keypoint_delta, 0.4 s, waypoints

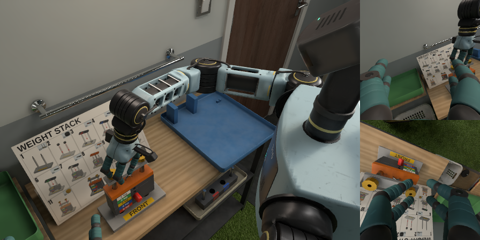R -145 598 459, -20 98 -6, -42 -14 -90, 23, tips 19 -20 131, 19 20 131, -19 20 131, -19 -20 131. L -194 455 207, -51 7 86, 83 32 47, 112, tips 19 66 131, 19 -66 131, -19 -66 131, -19 66 131. Base. Camera 871, 2 66 75, 100 -3 0

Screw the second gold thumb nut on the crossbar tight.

R505498497498501502495498494t500500500i500500500m500501500r500500500 L500500500499501500499500500 B500500500
